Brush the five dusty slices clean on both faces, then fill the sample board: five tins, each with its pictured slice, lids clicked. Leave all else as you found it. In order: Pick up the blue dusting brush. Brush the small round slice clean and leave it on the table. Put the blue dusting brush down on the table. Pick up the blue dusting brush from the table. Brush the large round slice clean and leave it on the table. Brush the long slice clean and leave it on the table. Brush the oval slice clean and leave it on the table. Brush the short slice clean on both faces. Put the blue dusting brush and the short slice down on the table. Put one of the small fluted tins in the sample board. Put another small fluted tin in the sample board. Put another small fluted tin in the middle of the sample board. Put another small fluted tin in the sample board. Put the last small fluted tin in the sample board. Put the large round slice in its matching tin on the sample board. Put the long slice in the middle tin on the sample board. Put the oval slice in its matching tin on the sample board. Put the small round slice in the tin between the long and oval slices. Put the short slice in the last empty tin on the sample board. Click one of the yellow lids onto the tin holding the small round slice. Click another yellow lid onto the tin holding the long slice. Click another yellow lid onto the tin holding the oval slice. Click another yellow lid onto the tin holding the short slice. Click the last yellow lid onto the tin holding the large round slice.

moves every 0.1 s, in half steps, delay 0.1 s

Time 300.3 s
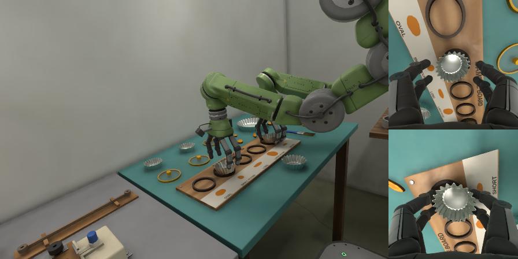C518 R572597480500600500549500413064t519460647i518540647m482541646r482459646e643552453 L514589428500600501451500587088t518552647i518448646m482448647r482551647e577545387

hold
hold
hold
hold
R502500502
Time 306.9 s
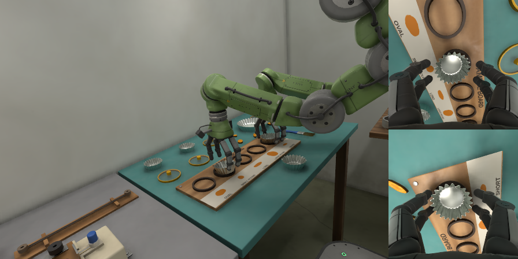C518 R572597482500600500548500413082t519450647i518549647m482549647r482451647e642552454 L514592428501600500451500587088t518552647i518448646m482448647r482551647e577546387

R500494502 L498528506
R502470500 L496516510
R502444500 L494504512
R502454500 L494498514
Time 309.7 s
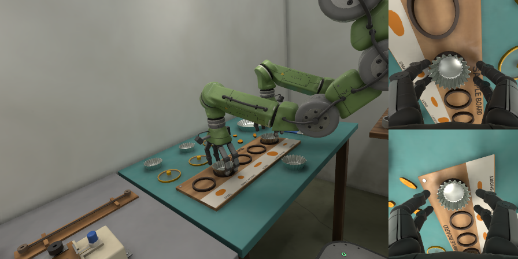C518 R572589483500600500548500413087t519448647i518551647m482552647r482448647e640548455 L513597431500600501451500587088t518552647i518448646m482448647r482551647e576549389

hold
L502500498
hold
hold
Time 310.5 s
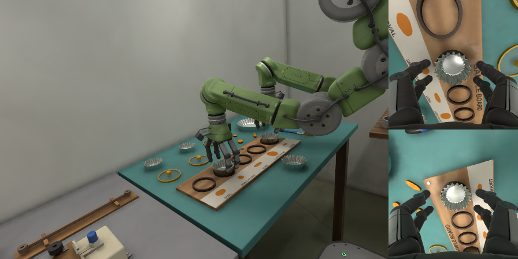C518 R574585486500600500548501413087t519448647i518551647m482552647r482448647e641546456 L513592430500600501451499587088t518552647i518448646m482448647r482551647e575547389

R555490577 L445474577498500500500
R553492577 L441478581
R555488575e512480516 L441478581e462488536
R553488569e510480516 L441476579
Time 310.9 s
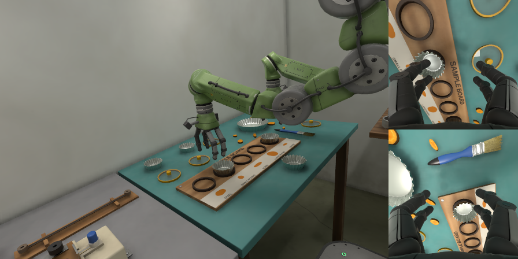C518 R585582502499600500548500413087t519448647i518551647m482552647r482448647e645543458 L502586444500600500451501587088t518552647i518448646m482448647r482551647e562541400

R535492542 L443476581500502500500
L445478575
L465486548
R500498498 L488492518
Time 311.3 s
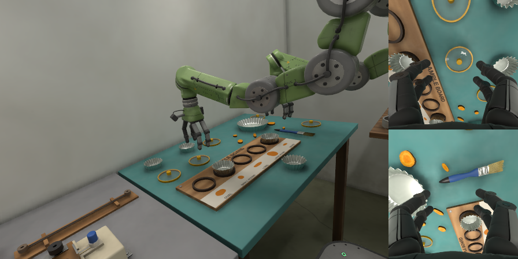C518 R592581511499600500548500413087t519448647i518551647m482552647r482448647e646540460 L490582461501600499452501588088t518552647i518448646m482448647r482551647e548534413

hold
hold
hold
hold
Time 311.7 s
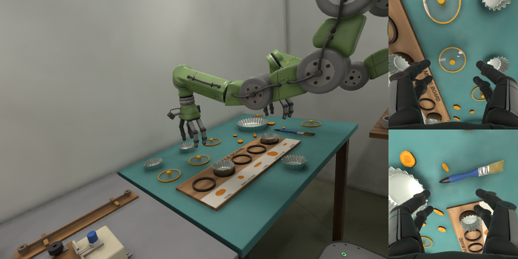C518 R592581511500600500548500413087t519448647i518551647m482552647r482448647e646540460 L489581463500600500452500588088t518552647i518448646m482448647r482551647e547533415

L500502500
hold
hold
hold
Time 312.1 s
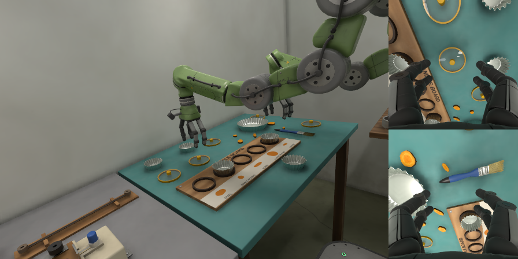C518 R592581511500600500548500413087t519448647i518551647m482552647r482448647e646540460 L488581464500600500452500588088t518552647i518448646m482448647r482551647e547533415

B500501500
L500498498 B505506500
B514516500
B524528500
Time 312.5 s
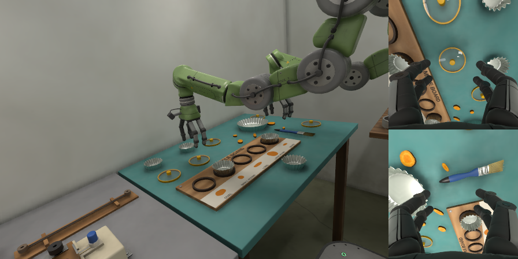C518 R591581511500600500548501413087t519448647i518551647m482552647r482448647e645540460 L488581463500600500452500588088t518552647i518448646m482448647r482551647e546533415

B532538501
B537544501
B540547501
B539546500
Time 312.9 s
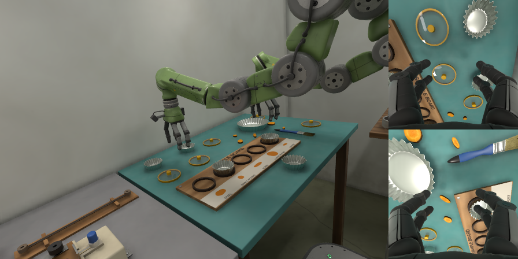C518 R572581511500600500549500413087t519448647i518551647m482552647r482448647e626540460 L469581463500600500452500588088t518552647i518448646m482448647r482551647e527533414

R508498498 B536541500
B529533500
B520523501
B510512501
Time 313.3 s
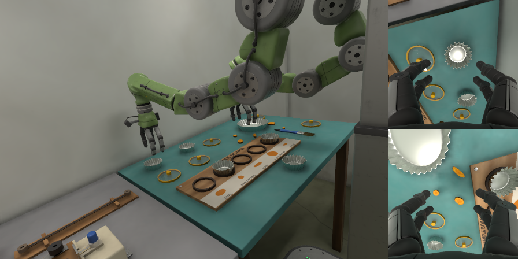C518 R548581510500600500549500413087t519448647i518551647m482552647r482448647e604540460 L445582462501600500452500588088t518552647i518448646m482448647r482551647e504533414

hold
hold
hold
hold
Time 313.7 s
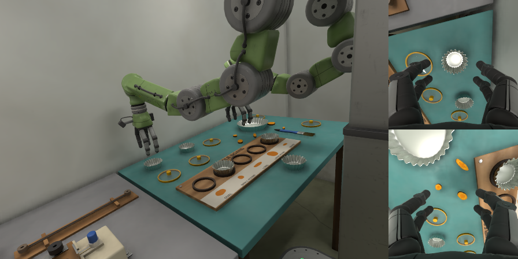C518 R545581510500600500549501413087t519448647i518551647m482552647r482448647e600540459 L442581462500600500452500587088t518552647i518448646m482448647r482551647e500533413

hold
hold
hold
hold
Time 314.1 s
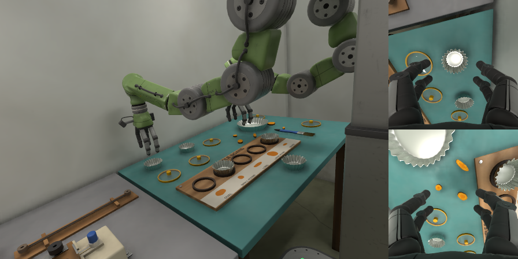C518 R545581510500600500549500413087t519448647i518551647m482552647r482448647e599540460 L441581462500600500451500587088t518552647i518448646m482448647r482551647e500533414

hold
hold
Ri500501500m500501500r500499500
Rt500495501i500505501m500505501r500495501
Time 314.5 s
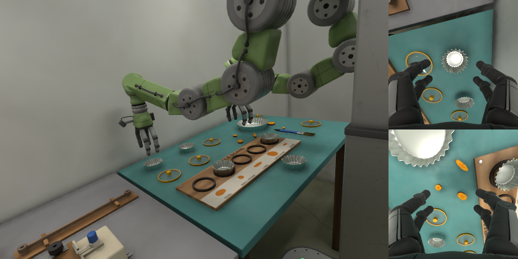C518 R545581510500600500549501413087t519448647i518551647m482552647r482448647e599540460 L442581462500600500451500587088t518552647i518448646m482448647r482551647e500533414

Rt500488501i500513501m500512501r500488501
Rt500485500i500518500m500518500r500482500
Rt500487500i500517499m500517499r500483499
Rt500489499
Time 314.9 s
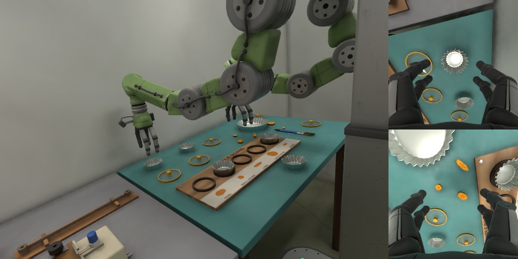C518 R545581510500600500549500413111t519437648i518564648m482563648r482437648e599540460 L441581462500600500452500587088t518552647i518448646m482448647r482551647e500533414

hold
hold
hold
Rt500505500i500496500m500495500r500504500 L504528502
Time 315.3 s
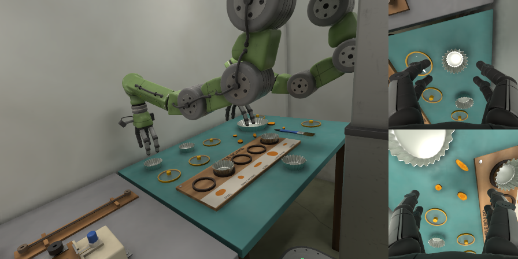C518 R545581510500600500549500413126t519426647i518574646m482574646r482426646e599540460 L442581462500600500451500587088t518552647i518448646m482448647r482551647e500533414

Rt500511500i500490500m500490500r500510500 L506556504
Rt500511500i500488500m500488500r500512500 L506572504
Rt500509500i500489500m500488500r500511500 L504566504
Rt500506500i500489500m500488500r500511500 L504556502
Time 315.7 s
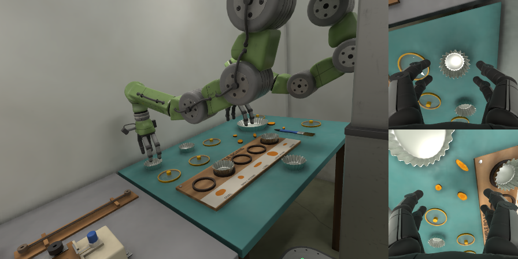C518 R545581510500600500549500413113t519436647i518565647m482565647r482435647e599540460 L442591463500600500452501587088t518552647i518448646m482448647r482551647e501536414

Rt500505500i500489500m500488500r500511500 L504542500
Rt500505499i500489500m500488500r500511500 L502524498
Rt500506499i500489499m500488497r500511499
Rt500508500i500489495m500488493r500511495
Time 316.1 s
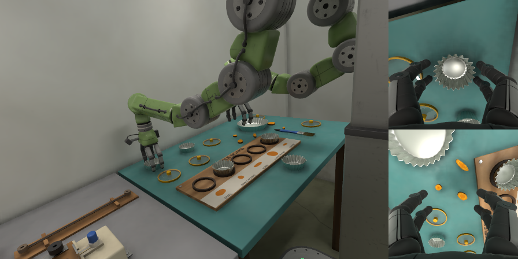C518 R545581510500600500549500413092t519443647i518552647m482550647r482448647e599540460 L442600463500600500452500587088t518552647i518448646m482448647r482551647e501540413

Rt500509500i500488490m500487487r500512490
Rt500509499i500487485r500512485
Rt500509495i500495493r500504493
Rt500509491i500496493m500498495r500504493
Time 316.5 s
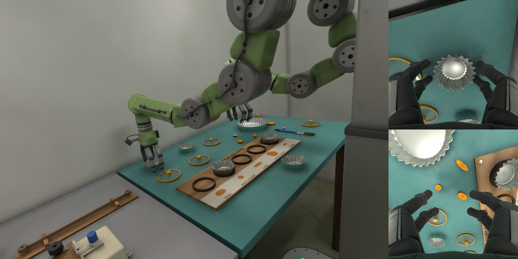C518 R545581510500600500549500413066t519454646i518536637m482534635r482464637e599540460 L442600463500600500451500587088t518552647i518448646m482448647r482551647e501540413

Rt500509488i500499497m500499497
Rt500505493r500502497 Lt500498500i500502500m500501500r500499500
Rt500503495 Lt500493500i500507500m500507500r500493500
Rt500502497 Lt500489500i500512500m500512500r500489500
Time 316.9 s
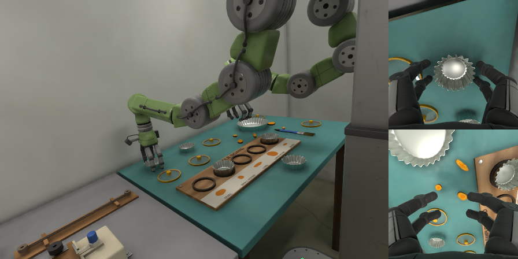C518 R545581510500600500549500413051t519465635i518532631m482532631r482468631e599540460 L442600463500600500452500587088t518552647i518448646m482448647r482551647e501540413

Rt500504499i500496499m500496499r500504499 L502498500t500493500i500511500m500511500r500489500
Rt500499502i500501500m500499500r500499500 Lt500505500i500501500m500501500r500499500
Rt500501498i500501500m500501500r500499500 Lt500502500i500502500m500502500r500498500
Rm500502500
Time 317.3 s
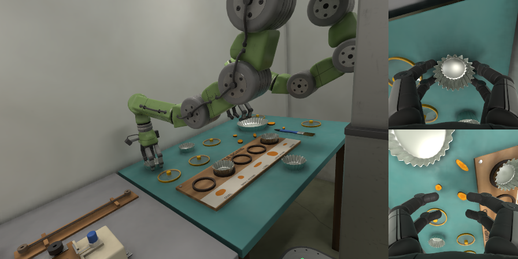C518 R545581510500600500549500413047t519468634i518530630m482530630r482470630e599540460 L442600463500600500451500587069t518544647i518459646m482458647r482541647e501540413

Lt500496500
Lt500495500
Lt500490499i500514498m500514498r500486498
Lt500499500i500501500m500501500r500499500
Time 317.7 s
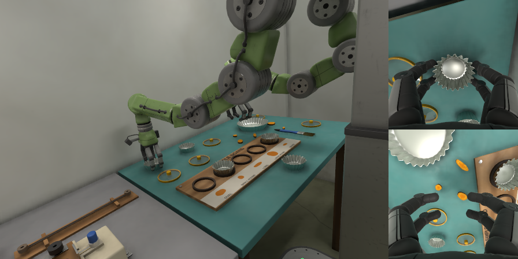C518 R545581510500600500549500413048t519468631i518532630m482532630r482468630e599540460 L442600463500600500452500587068t518543647i518459646m482459647r482541647e501540413

L502482498t500499500
L502460498t500502501i500495501m500494501r500505501
L510440498m500497500r500503500
L522434494r500501500
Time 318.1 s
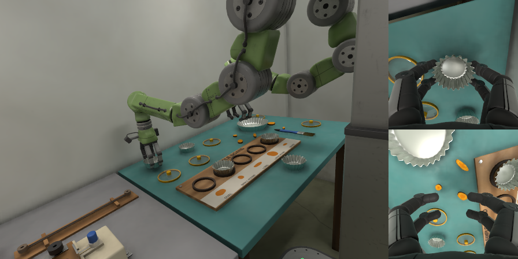C518 R545581510500600500549500413048t519468631i518532630m482532630r482468630e599540460 L442597463500600500451500587063t518540647i518461646m482461647r482539647e501539413

L548448491
L580472485
L602492481
L608498481
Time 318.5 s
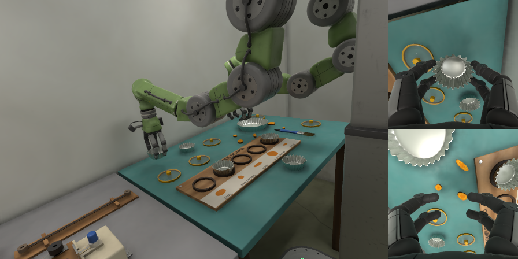C518 R545581510500600500549500413048t519468631i518532630m482532630r482468630e599540460 L452587462499600500451499587065t518541647i518460647m482459647r482541647e508539410

L608500479
L608500479
L608500479
L608500479
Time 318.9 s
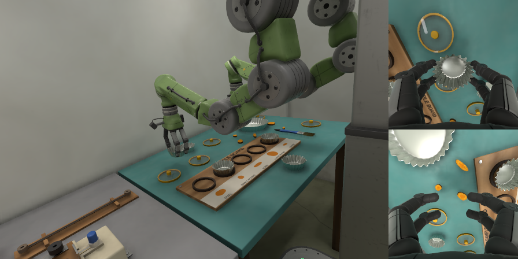C518 R545581510500600500549500413048t519468631i518532630m482532630r482468630e599540460 L474586458499600501452499587065t518541647i518460647m482459647r482541647e523544401

L608502479
L610502479
L610502479e543502449
L608500479e537498446
